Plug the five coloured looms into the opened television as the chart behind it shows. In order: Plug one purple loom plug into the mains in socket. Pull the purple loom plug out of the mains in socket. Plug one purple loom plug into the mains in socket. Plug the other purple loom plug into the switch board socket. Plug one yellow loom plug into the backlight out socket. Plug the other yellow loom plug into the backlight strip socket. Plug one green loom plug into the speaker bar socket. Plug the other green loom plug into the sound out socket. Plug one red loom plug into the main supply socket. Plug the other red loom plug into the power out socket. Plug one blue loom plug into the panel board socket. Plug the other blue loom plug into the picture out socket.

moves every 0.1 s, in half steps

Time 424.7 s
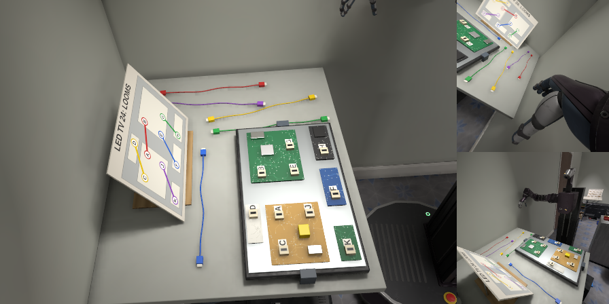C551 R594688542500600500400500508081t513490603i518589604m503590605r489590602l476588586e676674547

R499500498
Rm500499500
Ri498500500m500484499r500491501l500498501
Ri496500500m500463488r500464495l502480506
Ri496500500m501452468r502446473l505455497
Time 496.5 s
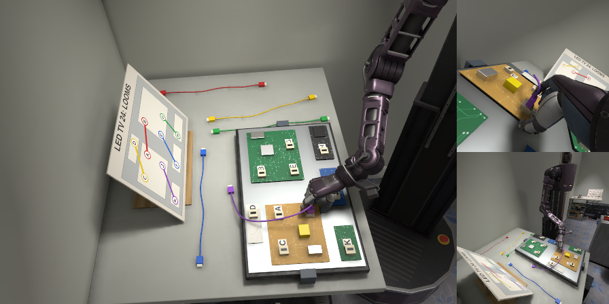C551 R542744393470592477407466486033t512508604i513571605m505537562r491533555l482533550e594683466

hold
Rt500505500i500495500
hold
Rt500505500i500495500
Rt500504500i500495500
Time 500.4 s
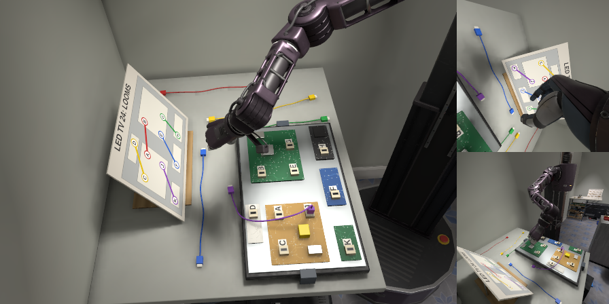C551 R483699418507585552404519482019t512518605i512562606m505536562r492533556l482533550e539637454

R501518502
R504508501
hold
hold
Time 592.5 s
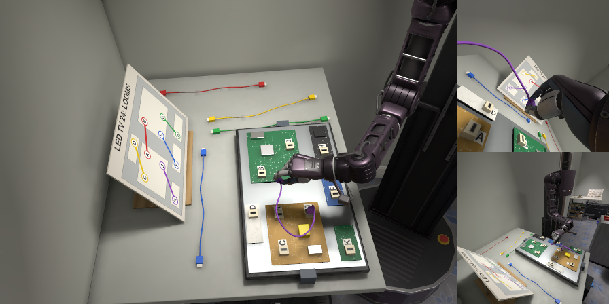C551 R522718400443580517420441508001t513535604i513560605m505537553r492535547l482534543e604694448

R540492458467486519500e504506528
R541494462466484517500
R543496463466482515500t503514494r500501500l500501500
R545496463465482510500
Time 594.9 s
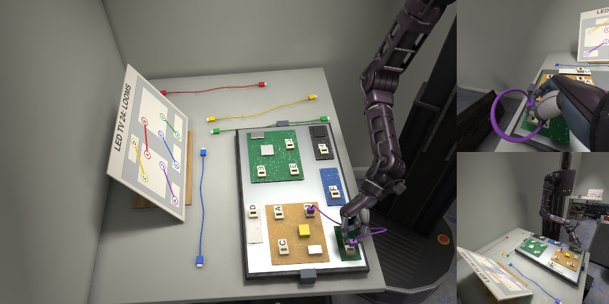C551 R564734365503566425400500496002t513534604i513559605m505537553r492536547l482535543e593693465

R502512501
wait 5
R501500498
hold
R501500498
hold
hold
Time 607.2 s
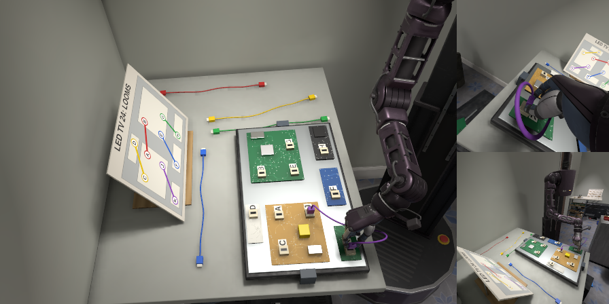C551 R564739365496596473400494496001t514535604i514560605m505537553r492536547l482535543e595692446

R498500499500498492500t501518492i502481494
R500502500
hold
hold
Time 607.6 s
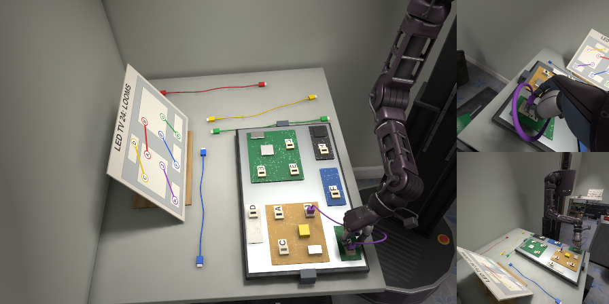C551 R564740365499596473400498495001t513535604i514560605m505537553r492536547l482535543e595692446

hold
hold
R502502499501502498500t502521490i502477493
R503502497501506496500t502522489i502477492
R502502494501506496500
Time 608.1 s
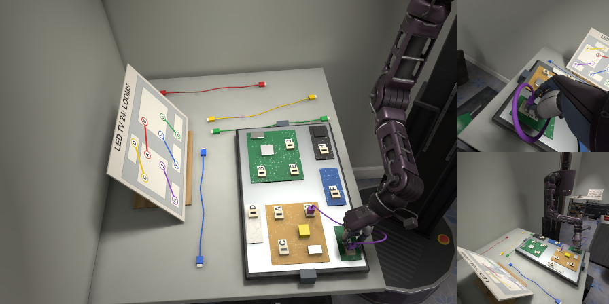C551 R564740365500596473400499497001t513535604i513560605m505537553r492536547l482535543e595692445

R502502494501506498500
R501504496
R502506499498502499500
R501508502496500499500
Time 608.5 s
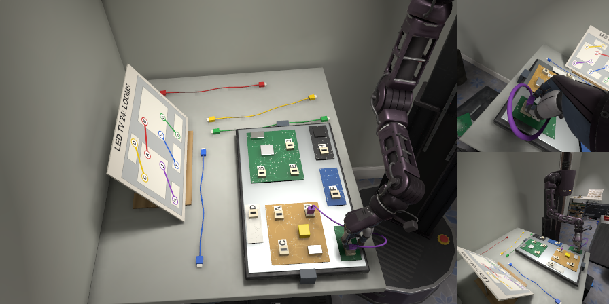C551 R564740364500596472400500499001t513535604i512560605m505537553r492536547l482535543e595692444

R503510505494500498500
R503512505494500498500
R501514504494500498500
R501514502
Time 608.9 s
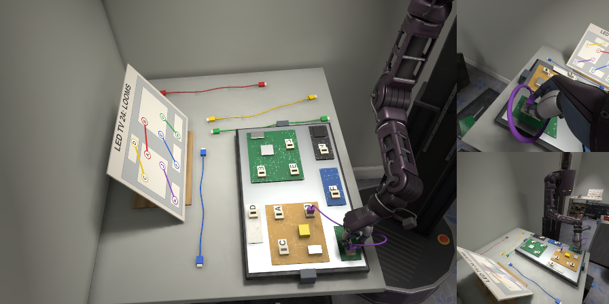C551 R564740364501595468400500499001t513535604i512560605m505537553r492536547l482535543e595692446

R501514502
hold
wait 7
R503514503t503525487i504473491
R503516503502500501500t503527485i505471489
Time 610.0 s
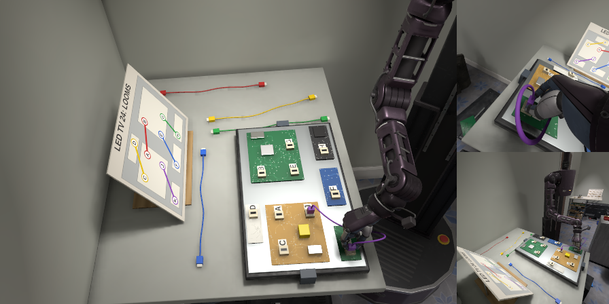C551 R564741364501594467400500499000t514536604i512560605m505537553r492536547l482535543e595692446

Rt503528485
R503516505
R499516504502500492500
R495516503502500486500
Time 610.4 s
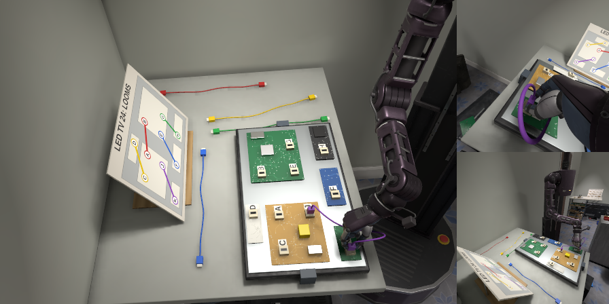C551 R564741365501594467400500498000t514536604i512560605m505537553r492536547l482535543e595692447

R493516502502500486500
R496516501503502490500
R501516502503502503500
R510516503502502515500
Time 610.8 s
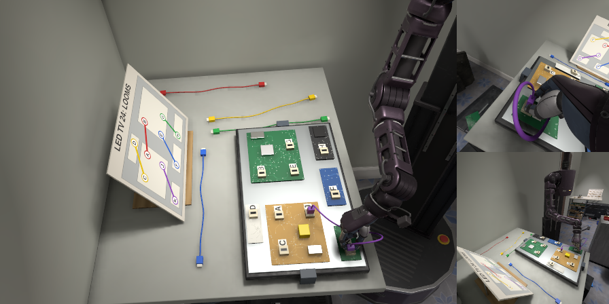C551 R564741364505594467400505498000t514536604i512560605m505537553r492536547l482535543e595692446

R513518504502500521500e511504503
R515518505501500519500
hold
R506516502502502499500
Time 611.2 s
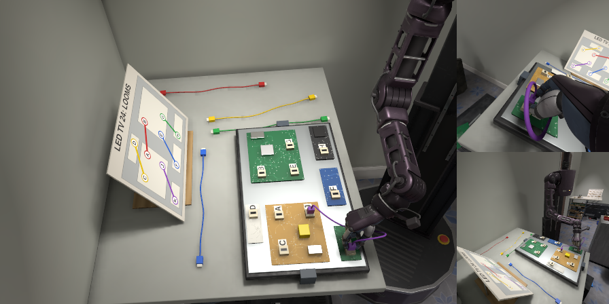C551 R565741365493594466400492498000t515538603i512562605m505537553r492536547l482535543e596693447

R498514499503502489500
R496514501503500484500
R496514501502500488500
hold
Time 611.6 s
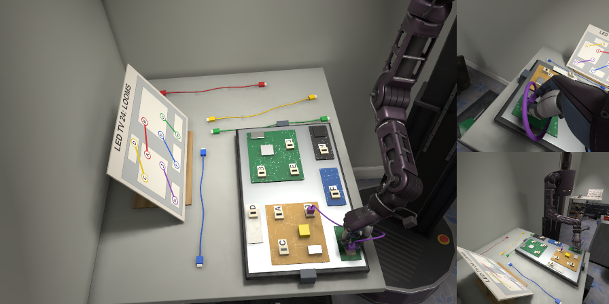C551 R565741365499594467400498498000t515538603i512562605m505537553r492536547l482535543e595693447

hold
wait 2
R499512502
R498510501
R498510501
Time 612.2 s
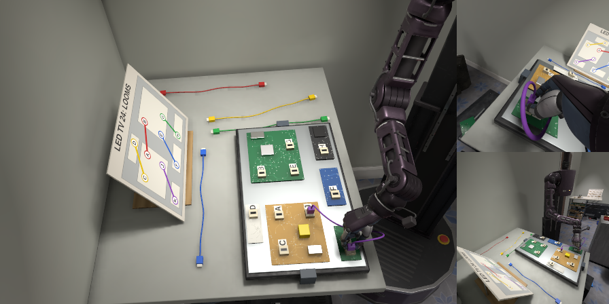C551 R564741365500594467400499498000t515538604i512561605m505537553r492536547l482535543e595693447

R498508501
hold
hold
hold
hold
hold
R499508502
R500506500
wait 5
R501500498500500500500
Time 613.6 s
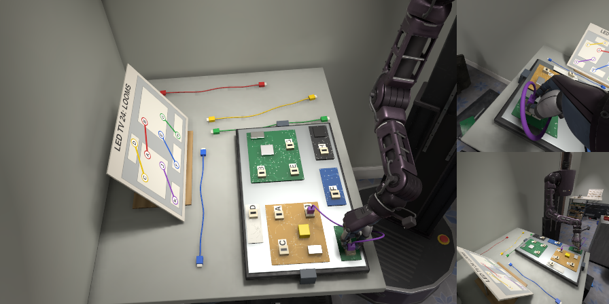C551 R564741365500594467400499498000t515537604i512561605m505537553r492536547l482535543e595693447

hold
hold
hold
R502500499
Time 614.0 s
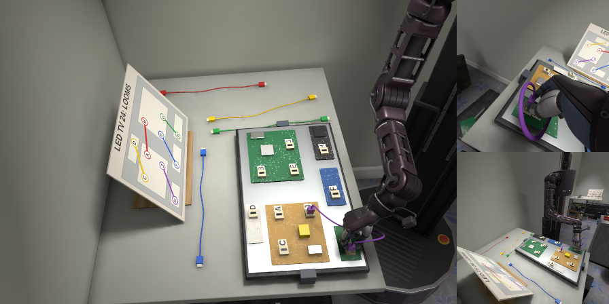C551 R564741364500594467400499498000t514537604i512561605m505537553r492536547l482535543e595693447

hold
hold
hold
hold
Rt502522487i505472490
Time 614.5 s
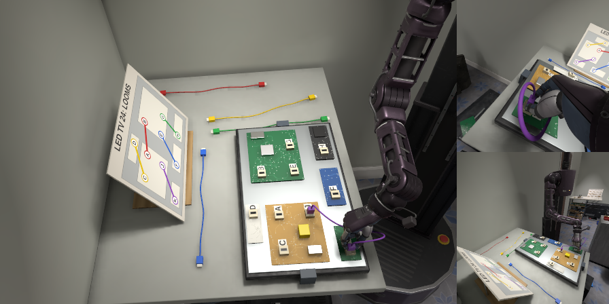C551 R564741364500594467400499498000t514537604i512561605m505537553r492536547l482535543e595693447

Rt500504496i503485496m500499504r500498502l500500502
Rt499482501i501500500m500501506r500498506l501498504
Rt499475501i500507500m500499508r500498507l500499504
Rt499474501i499509501m500500506
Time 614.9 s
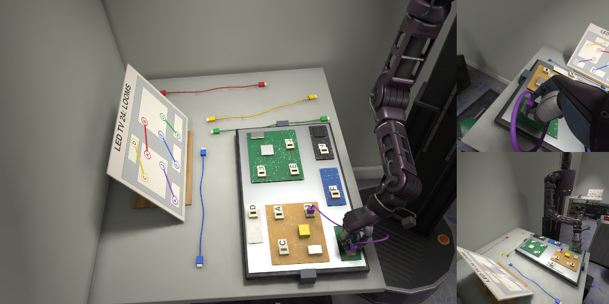C551 R564741364500594467400499498012t513524604i513561605m505537559r492534552l482533546e595693447

Rt500485500r500500503l500500501
Rt500495500i500502500l500500501
R500500500l501499503
Rl500500501
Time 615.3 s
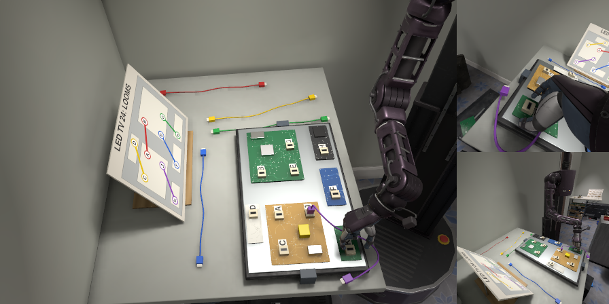C551 R564741364500594467400499498030t513510605i513568605m505537562r492534555l482533548e595693447

Rl500500501
R500500500l500500501
R499502502502500501500
R497502503
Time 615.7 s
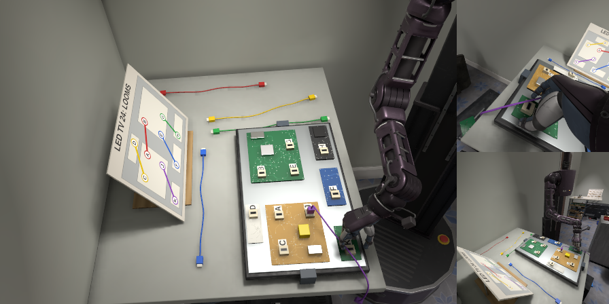C551 R564741365500595467400499498029t513511605i513568605m505537562r492534555l482533550e595693447

R496498501
R494496500
R492494500
R494492500
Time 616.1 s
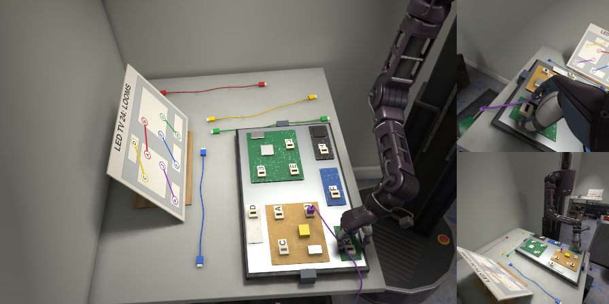C551 R563741365500595468400499498029t513511605i513568605m505537562r492534555l482533550e594692447

R496492499
R498494499
hold
hold
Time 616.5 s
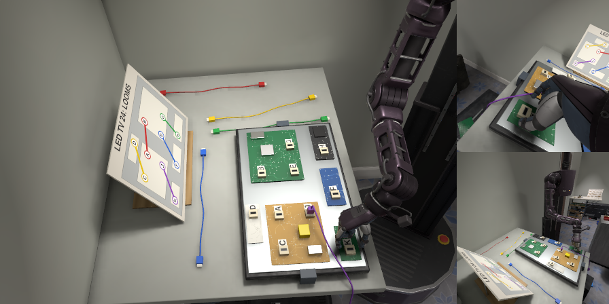C551 R562740365500595468400499498029t513511605i513568605m505537562r492534555l482533550e594692447

hold
hold
hold
R502500499
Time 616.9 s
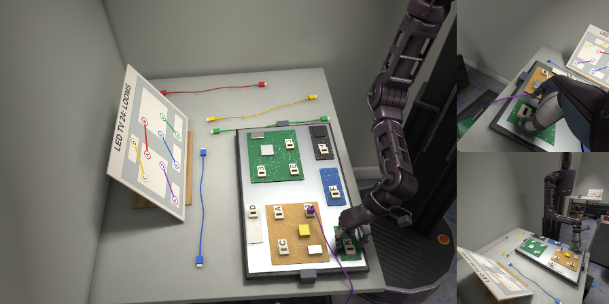C551 R562740365500595468400499498029t513511605i513568605m505537562r492534555l482533550e594692447

hold
hold
hold
hold
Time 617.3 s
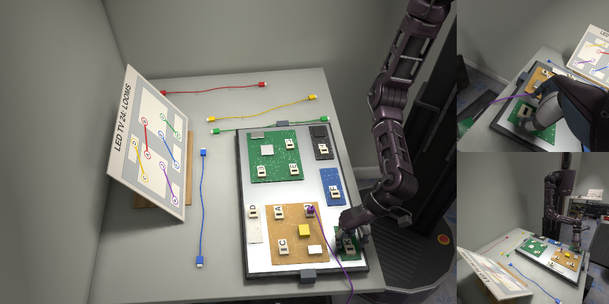C551 R562740365500595468400499498029t513511605i513568605m505537562r492534555l482533550e594692447

hold
hold
R502490501t500505500i500495500
R502478501
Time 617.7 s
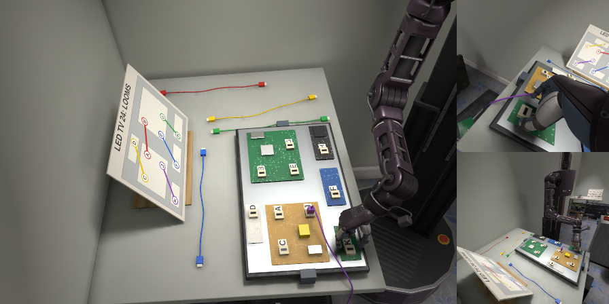C551 R562739365500595468400499498028t513511605i513567605m505537562r492534555l482533550e594692447

R501460498t500505500i500495500
R499446496498498499500t500504500i500496500
R494444492491494502500t500507499i500493499l500500499
R488454486486490504500t500502500i500498500l501500500
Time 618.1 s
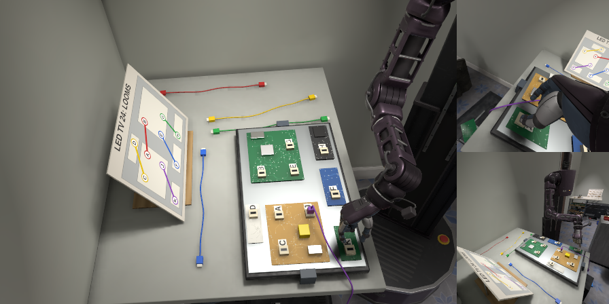C551 R561729364500594466400499496019t513517605i513561605m505537562r492534555l482533550e592692448

R480472482481484509500t500511498i501489498m500500499r500500499l500500499
R475484478475480513500t500499500i500502500m500500501r500500501l500500501e469496528
R477492480476476518500m500500501
R479490485479474521500i499506501m500500501r500500501
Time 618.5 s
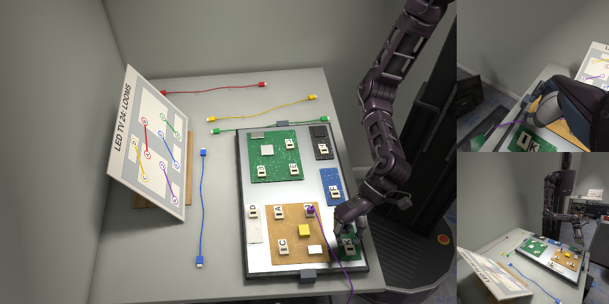C551 R556725359498587451402489484014t513521604i513558605m505537562r492534556l482533550e587691453

R482488490482472524500
R483486495486472525500
R486484498490472526500l500500499
R487484502494470527500
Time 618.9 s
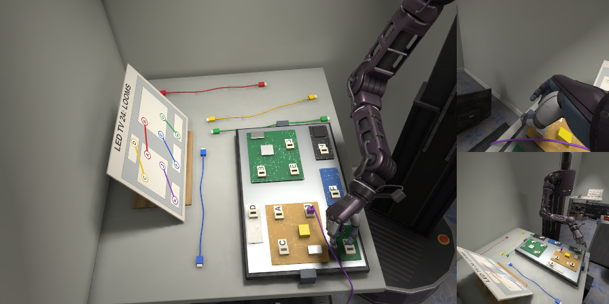C551 R552722358494581442410470467018t513519604i513561605m505537563r492534556l482533551e581690459

R488484505498470527500
R489484507500468527500
R491482508501468525500
R493482510501468525500
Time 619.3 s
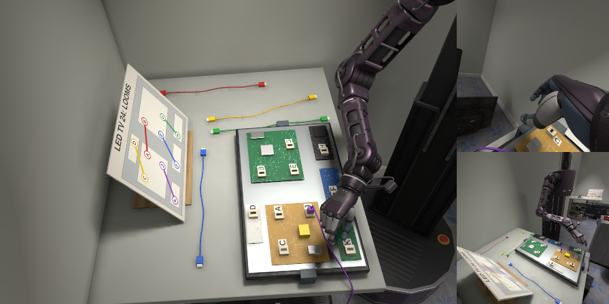C551 R549719359492580440427454449018t513518604i513561605m505537563r492534556l482533550e574686464

R495482511503468526500
R494484513503468524500
R494486513504468522500
R494488513504466522500
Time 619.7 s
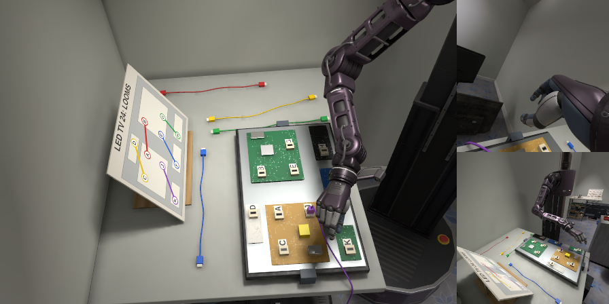C551 R548715362492579440450445434018t513518604i513561605m505537563r492534556l482533550e565680470

R496488513504466522500
R496488513504466520500
R498490514504466520500
R498492514504464520500
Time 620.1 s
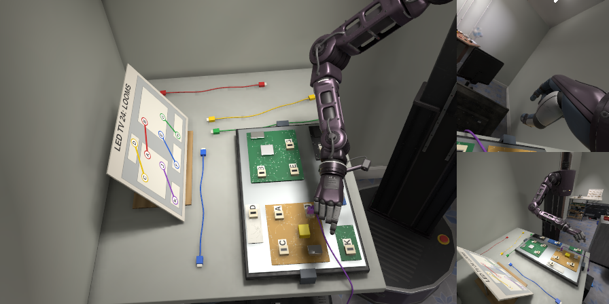C551 R547713365494580440477441423018t513518604i513561605m505537563r492534556l482533550e557673473

R498494514504464520500
R498496514504464520500
R498498514505464518500
R498498514505464518500
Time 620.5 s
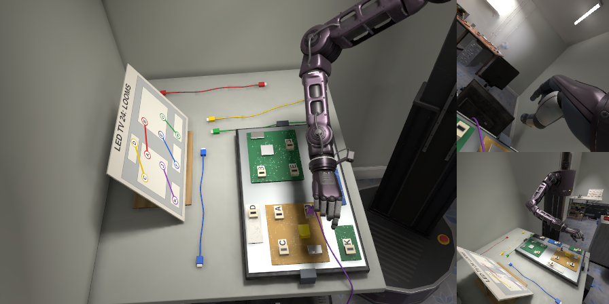C551 R546713368498581442506442419018t513518604i513561605m505537563r492534556l482533550e551666473

R498500514505464518500
R500502513505464518500
R501506511505464518500e489486486
R501508511507464519500e492490485
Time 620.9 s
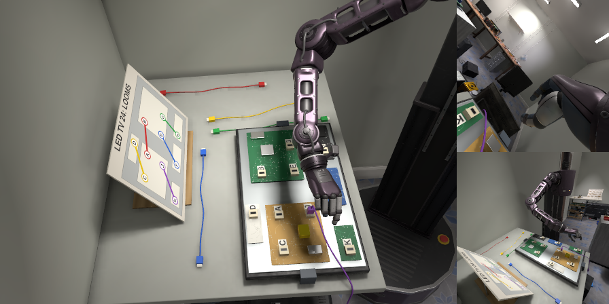C551 R546713371502583444534447422018t513518604i513561605m505537563r492534556l482533550e547661471

R501510511507464519500e493492483
R499512510506466521500e490490478
R500514508506466521500
R502516509508466523500
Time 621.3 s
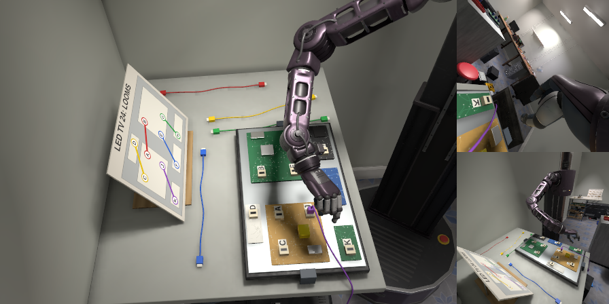C551 R545716373503586449559457432018t513518604i513561605m505537563r492534556l482533550e545660467

R502518507508468523500
R502520507509470526500
R502520507508472528500
R501520504510472528500
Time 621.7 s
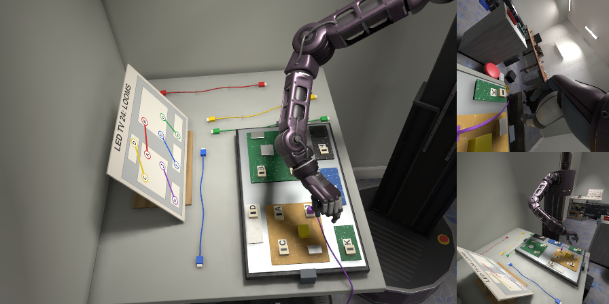C551 R545720375498589454579473445018t513518604i513561605m505537563r492534556l482533550e544658462

R501522504512474529500
R501524504512478529500
R501528504509482526500
R501534502509486519500
